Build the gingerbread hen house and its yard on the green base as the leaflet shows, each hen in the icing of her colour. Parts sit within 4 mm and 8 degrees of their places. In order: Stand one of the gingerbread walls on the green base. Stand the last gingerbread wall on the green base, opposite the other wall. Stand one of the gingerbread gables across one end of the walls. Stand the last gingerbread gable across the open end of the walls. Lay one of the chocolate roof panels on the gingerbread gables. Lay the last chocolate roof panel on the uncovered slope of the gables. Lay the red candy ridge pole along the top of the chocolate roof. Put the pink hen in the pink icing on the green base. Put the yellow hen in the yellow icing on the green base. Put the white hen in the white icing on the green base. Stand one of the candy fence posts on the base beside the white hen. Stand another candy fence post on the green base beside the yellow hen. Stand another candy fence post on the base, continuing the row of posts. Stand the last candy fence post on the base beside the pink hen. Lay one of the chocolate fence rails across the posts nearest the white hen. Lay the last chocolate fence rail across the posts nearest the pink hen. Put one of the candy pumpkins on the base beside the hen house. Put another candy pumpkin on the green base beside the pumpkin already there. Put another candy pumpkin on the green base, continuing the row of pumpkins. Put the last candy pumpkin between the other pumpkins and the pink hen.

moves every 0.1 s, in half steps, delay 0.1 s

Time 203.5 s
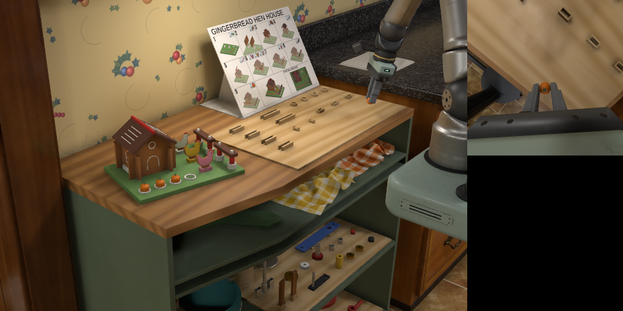C525 R600675707479598498490500600020e629550648

R402488422498494500500
R402488422498494500500
R402488422
R402488422500496502500
R402488422500494502500
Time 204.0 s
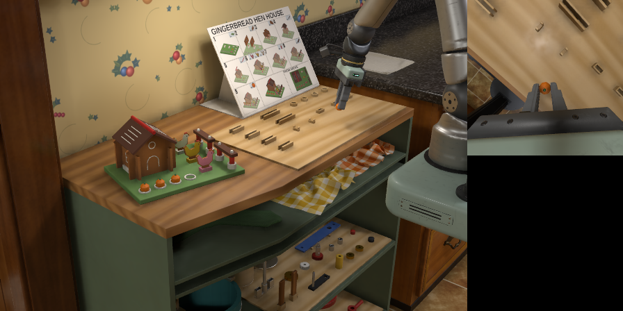C525 R572671685480598497486500599020e620547638

R404488422500494500500
R402488422500494500500
R402488422500494502500
R402490422498494502500
R402488422498496500500
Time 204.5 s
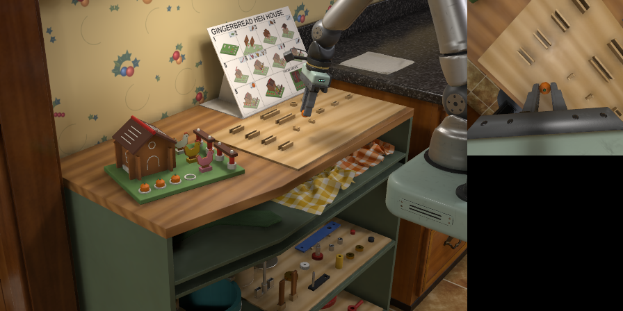C525 R545668663480598496480500598020e610547631

R402488422500496500500
R402488422500494502500
R402488422500494502500
R402490422500494500500
R402490422e441524472
